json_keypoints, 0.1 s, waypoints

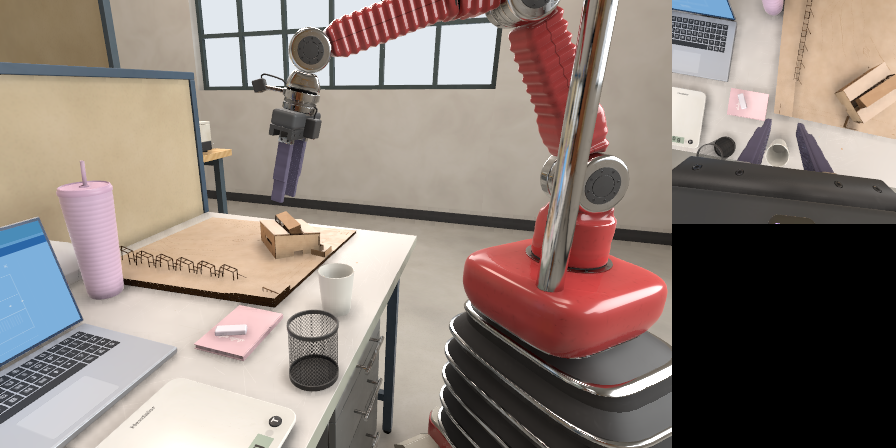R 238 601 1006, 12 18 -98, 73 -69 -4, 46. Camera -536 839 1207, 86 -39 -32, -42 -91 -1
{"arm": {"points": [223.5, 579.4, 1123.3, 213.8, 624.0, 1007.5, 261.8, 578.6, 1004.9]}}

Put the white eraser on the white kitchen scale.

{"arm": {"points": [189.9, 613.1, 1076.0, 177.0, 659.7, 961.3, 233.6, 625.7, 960.1]}}
